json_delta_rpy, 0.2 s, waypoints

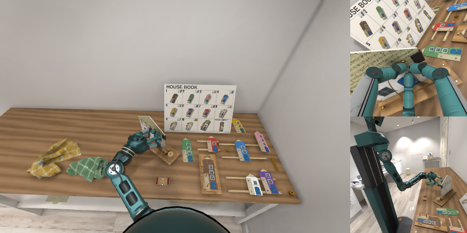R 539 103 157, 66 -61 -44, -63 -13 -76, 8, tips 0 -13 152, 10 6 152, -11 6 152. Base. Camera 110 2 755, 69 2 -72, 2 -100 0

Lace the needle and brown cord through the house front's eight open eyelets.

{"arm": {"position": {"x": -13.3, "y": 9.9, "z": 11.7}, "rotation": {"roll": 1.0, "pitch": 0.5, "yaw": 0.0}, "grip": 0.16, "thumb": {"thumb_x": 0.0, "thumb_y": -6.4, "thumb_z": 0.8}, "index": {"index_x": 7.0, "index_y": 4.0, "index_z": 0.0}, "middle": {"middle_x": -6.0, "middle_y": 3.0, "middle_z": 1.0}}}
